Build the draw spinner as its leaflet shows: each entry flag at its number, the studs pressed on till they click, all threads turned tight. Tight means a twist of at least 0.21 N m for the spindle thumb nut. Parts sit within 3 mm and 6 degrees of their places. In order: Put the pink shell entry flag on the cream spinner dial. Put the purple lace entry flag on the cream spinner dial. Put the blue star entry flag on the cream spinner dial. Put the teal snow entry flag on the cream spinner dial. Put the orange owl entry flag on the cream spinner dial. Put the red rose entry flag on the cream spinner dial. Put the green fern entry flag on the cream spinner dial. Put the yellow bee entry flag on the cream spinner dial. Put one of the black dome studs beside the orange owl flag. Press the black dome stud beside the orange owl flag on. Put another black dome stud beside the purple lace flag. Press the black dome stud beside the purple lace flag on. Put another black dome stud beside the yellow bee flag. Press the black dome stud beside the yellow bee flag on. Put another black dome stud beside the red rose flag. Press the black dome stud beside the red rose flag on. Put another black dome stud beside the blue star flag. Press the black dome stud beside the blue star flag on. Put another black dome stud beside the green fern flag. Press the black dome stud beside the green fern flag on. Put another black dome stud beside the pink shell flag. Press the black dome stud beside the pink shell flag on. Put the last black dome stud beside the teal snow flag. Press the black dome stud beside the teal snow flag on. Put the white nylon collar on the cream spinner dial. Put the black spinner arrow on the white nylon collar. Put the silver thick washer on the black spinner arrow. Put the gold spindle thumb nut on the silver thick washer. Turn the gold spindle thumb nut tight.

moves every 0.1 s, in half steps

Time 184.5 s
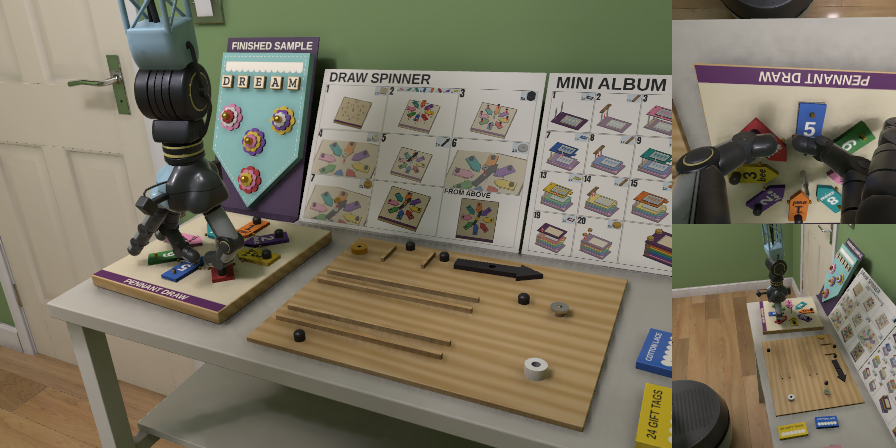C524 R437614479498600502415498553017t500480654i530624657m500520660r470625657e434431458

Rt500496506
Rt500496507
R496540501t500495508
Rt500495509
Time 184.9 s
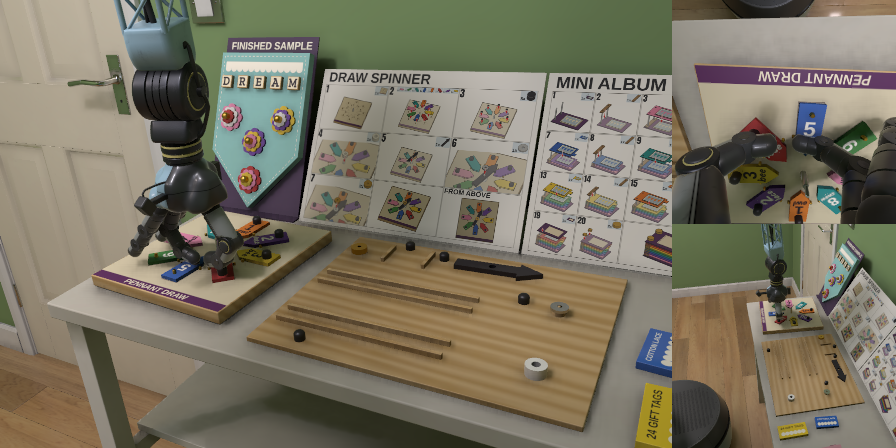C524 R437614479499600501415499553017t500480654i530624657m500520660r470625657e432431459

R496538501
R496528501t500494510
R496514501
R498500499
